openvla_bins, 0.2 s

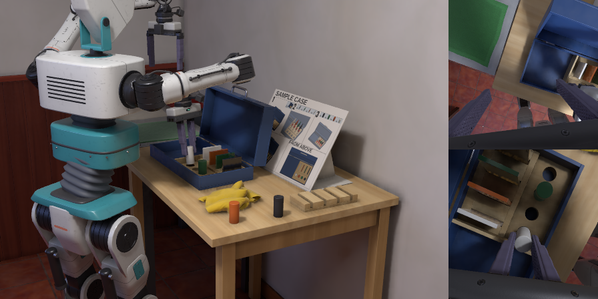R -129 4 2146, 11 97 20, -71 22 -67, 30. L -227 -328 2280, 0 95 31, 83 17 -53, 128. Base. Camera 744, 0 -95 -31

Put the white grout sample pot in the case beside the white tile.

128 131 129 128 128 129 1 128 128 128 128 128 128 255 128 128 128
